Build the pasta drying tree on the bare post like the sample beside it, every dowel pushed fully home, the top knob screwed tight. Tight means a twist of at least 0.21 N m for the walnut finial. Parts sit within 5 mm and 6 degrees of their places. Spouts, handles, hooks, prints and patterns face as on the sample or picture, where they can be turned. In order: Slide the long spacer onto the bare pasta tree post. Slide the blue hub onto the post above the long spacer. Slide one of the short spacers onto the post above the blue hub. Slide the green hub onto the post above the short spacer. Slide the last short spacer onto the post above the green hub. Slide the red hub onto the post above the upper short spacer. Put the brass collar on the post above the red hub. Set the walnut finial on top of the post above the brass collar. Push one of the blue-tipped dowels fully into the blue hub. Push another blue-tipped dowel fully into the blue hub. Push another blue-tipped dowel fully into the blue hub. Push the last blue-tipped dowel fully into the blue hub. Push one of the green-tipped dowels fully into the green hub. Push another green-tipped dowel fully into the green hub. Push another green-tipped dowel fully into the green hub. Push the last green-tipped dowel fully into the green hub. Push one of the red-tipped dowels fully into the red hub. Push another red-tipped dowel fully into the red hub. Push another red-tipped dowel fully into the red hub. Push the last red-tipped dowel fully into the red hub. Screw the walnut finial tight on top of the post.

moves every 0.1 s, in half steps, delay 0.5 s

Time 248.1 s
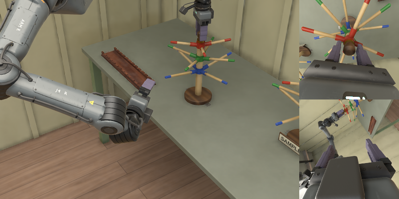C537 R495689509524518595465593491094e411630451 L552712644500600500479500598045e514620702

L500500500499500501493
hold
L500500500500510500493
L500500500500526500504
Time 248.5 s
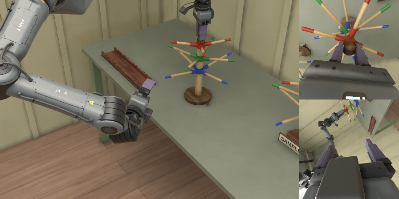C537 R495689509524518595465593491094e411630451 L552712644500600500479500598031e514620702

L500500500500550500500e501488501
L500500500500580500500
L500500500500600500500
L500500500500606500500e503482500
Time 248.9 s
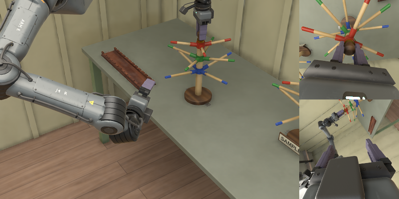C537 R495689509524518595465593491094e411630451 L552712644500600500482500598030e514620702

L500500500500610500500
L500500500500610500500
L500500500500610500500
L500500500500610500500e506484494
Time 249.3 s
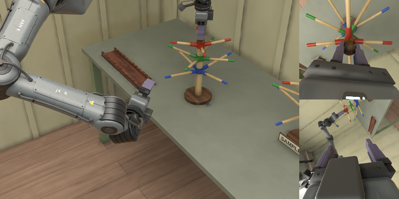C537 R495689509524518595465593491094e411630451 L552712644500600500546500589030e515618702

L500500500500610500500
L501500501500610500500
L501500501500610500500
L501500501500610500500e504480496
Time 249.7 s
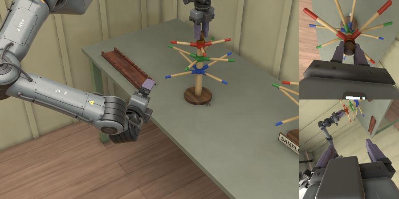C537 R495689509524518595465593491094e411630451 L552712644500600500594500534030e516615701

L501500501500610500500
L501500501500610500500
L501500501500610500500
L503500500500612500500e507480490
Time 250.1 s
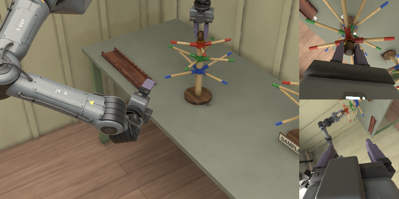C537 R495689509524518595465593491094e411630451 L551712644500600500588500453030e516612701

L503500500500612500500
L503500500500610500500
L503500500500610500500e506482489
L503500500500612500500
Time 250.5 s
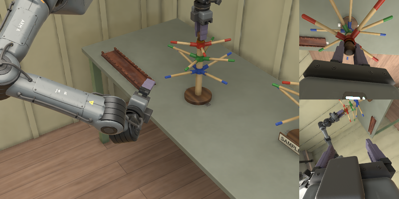C537 R495689509524518595465593491094e411630451 L551712644500600500523500403030e517608699

L501500499500614500500e503496494
L500500500500614500500
L500500500499616499500e497504506
L500500500499618499500
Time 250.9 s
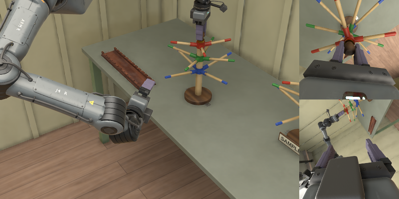C537 R495689509524518595465593491094e411630451 L551712644500600500443500418031e519604698

L500502500500614500504
L501502501500612500500
L501500501500598500500
L501500501501570499500
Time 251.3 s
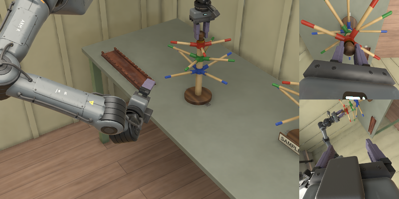C537 R495689509524518595465593491094e411630451 L551712644500600500401500487032e519603697

L500500500501544499500
L500500500500520500500
hold
L500500500500504500504
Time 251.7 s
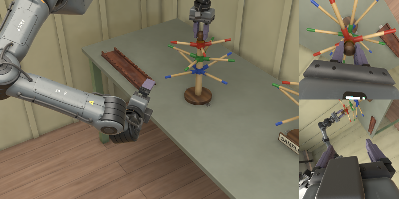C537 R495689509524518595465593491094e411630451 L551712644500600500420500560032e519601696

hold
hold
hold
hold
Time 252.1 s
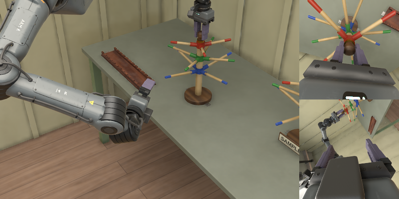C537 R495689509524518595465593491094e411630451 L552712644500600500432500573030e520600696

hold
hold
L500500500500502500540
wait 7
L500492500
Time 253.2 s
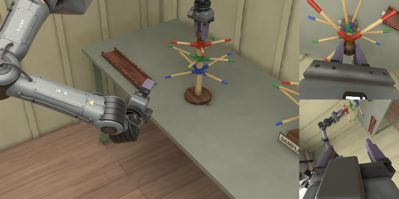C537 R495689509524518595465593491094e411630451 L552712644500600500432500574043e520600696

L500480500
L500460500
L500438500
L492430494
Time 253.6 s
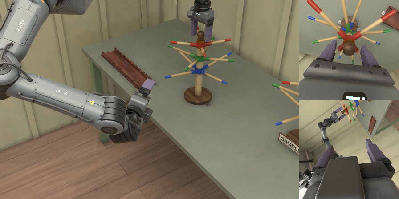C537 R495689509524518595465593491094e411630451 L552712644500600500433500574070e520600696

L475436488
L449450479e487468510
L423464469e490472507
L411474463
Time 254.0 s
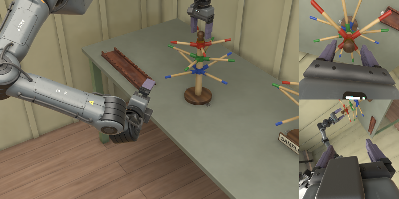C537 R495689509524518595465593491094e411630451 L551703644500600500433500574070e518595698

L413476465
L428480469
L452488479
L475494488
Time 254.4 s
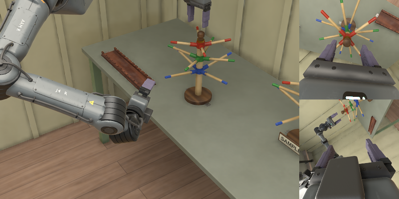C537 R495689509524518595465593491094e411630451 L543692641501600500433500574070e515588700

L490498496
hold
hold
hold
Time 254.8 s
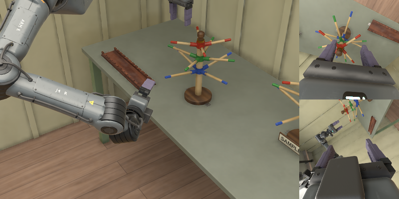C537 R495689509524518595465593491094e411630451 L526688634501600500433500574070e515586699

hold
hold
hold
hold
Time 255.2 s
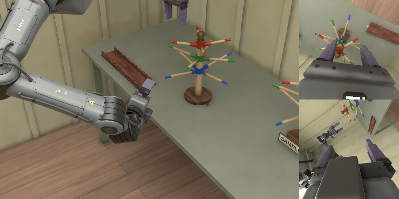C537 R495689509524518595465593491094e411630451 L524687633500600500433500574070e515586698

hold
hold
hold
hold
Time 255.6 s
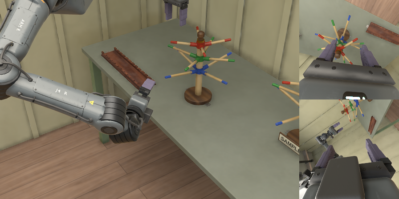C537 R495689509524518595465593491094e411630451 L524687633500600500433500574070e515586698

hold
hold
hold
hold
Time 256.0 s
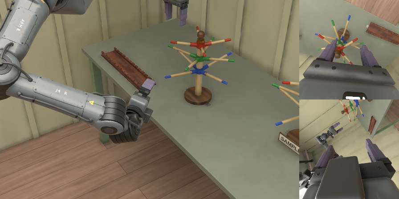C537 R495689509524518595465593491094e411630451 L524687633500600500433500574070e515586698

done
